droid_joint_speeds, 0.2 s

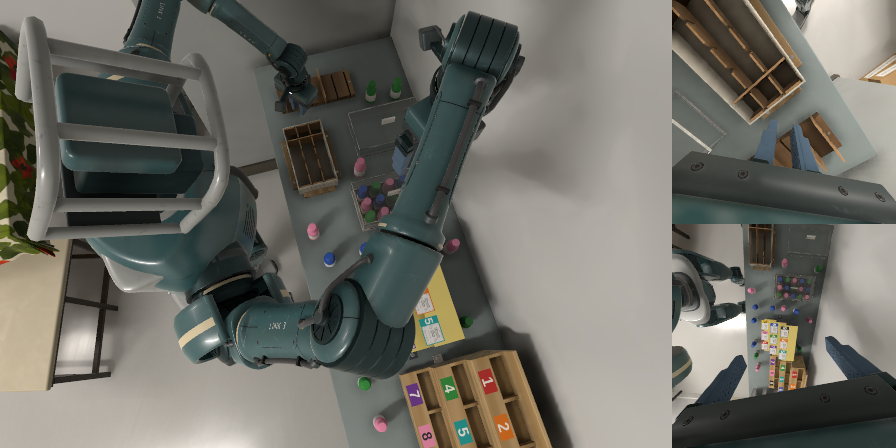R joints 152 20 -125 74 146 -101 125, 426 -136 1399, -1 0 -100, 99 10 -1, 110. L joints 87 63 -121 111 -106 59 -101, 376 306 891, 1 0 -100, -44 90 0, 19. Torso joints 502. Base. Camera 171 -325 1973, 12 25 -96, 89 -46 0

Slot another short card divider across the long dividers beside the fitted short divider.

[0.00, 0.00, 0.00, 0.00, 0.00, 0.00, 0.00, 0.00, -0.07, 0.24, 0.15, -0.30, 0.19, 0.01, 0.83, 0.82, 0.000, 0.000, 0.000, 0.00]
